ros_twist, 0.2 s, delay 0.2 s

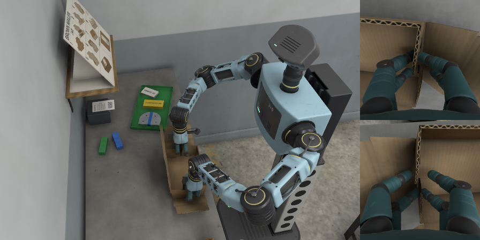R 441 -120 49, 1 8 -100, 5 100 8, 25, tips 18 -20 131, 19 21 131, -19 7 129, -19 -6 129. L 444 100 37, 13 -9 -99, 0 100 -9, 0, tips 17 1 127, 19 -11 131, -19 -22 131, -19 26 131. Base. Camera 624 830 1249, -13 -69 -72, -98 20 -1

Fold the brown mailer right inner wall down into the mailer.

right_twist: {linear: {x: 0.000, y: 0.000, z: 0.000}, angular: {x: 0.00, y: 0.00, z: 0.00}}
right_gripper: {position: 0.000}
right_thumb: {thumb_x: 0.000, thumb_y: 0.000, thumb_z: 0.000}
right_index: {index_x: 0.000, index_y: -0.036, index_z: -0.013}
right_middle: {middle_x: 0.000, middle_y: -0.009, middle_z: -0.011}
right_ring: {ring_x: 0.000, ring_y: 0.014, ring_z: -0.006}
left_twist: {linear: {x: 0.000, y: 0.000, z: 0.000}, angular: {x: 0.00, y: 0.00, z: 0.00}}
left_gripper: {position: 0.000}
left_thumb: {thumb_x: 0.000, thumb_y: 0.000, thumb_z: 0.000}
left_index: {index_x: 0.000, index_y: 0.000, index_z: 0.000}
left_middle: {middle_x: 0.000, middle_y: 0.000, middle_z: 0.000}
left_ring: {ring_x: 0.000, ring_y: 0.000, ring_z: 0.000}
cmd_vel: {linear: {x: 0.000, y: 0.000}, angular: {z: 0.00}}
